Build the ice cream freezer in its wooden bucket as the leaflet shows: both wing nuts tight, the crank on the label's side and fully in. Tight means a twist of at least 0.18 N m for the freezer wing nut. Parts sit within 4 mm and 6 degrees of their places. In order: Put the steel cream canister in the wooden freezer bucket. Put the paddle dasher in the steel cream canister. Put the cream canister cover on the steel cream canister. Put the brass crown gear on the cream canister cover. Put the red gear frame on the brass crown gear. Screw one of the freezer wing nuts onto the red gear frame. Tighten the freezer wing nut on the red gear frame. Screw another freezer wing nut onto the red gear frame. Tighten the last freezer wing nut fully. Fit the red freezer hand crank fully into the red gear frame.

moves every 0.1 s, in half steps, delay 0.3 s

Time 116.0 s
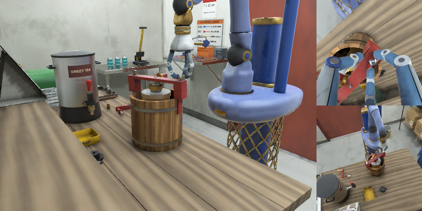C518 R525548485499600500452499412035t500475647i523507646m478516647e586453529

R502486502500480500500t500499500i501494500m497496498
R502478500i499490500m499500499
R502470500498496504500i499490500m500505501
R500470502494494510500i499494500m501508503
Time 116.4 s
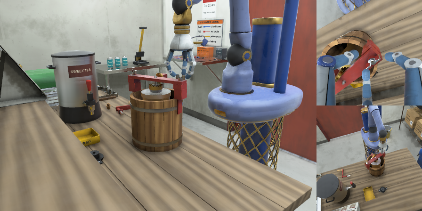C518 R524547485500600499470499405053t500467646i530527646m470507644e586453529

R502478504488490518500m501508503
R504488504483486526500e570496518
R506494506483482530500e578500518
R504496506485480530500
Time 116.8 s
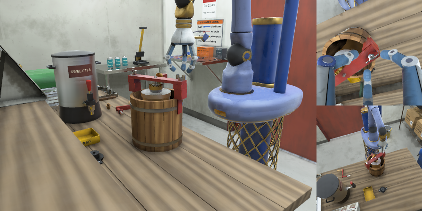C518 R524541485493600495475493403050t500467647i529517647m471514646e593452532

R504496504485480530500
R504494506487480530500
R508492508491476530500
R508492508495474528500
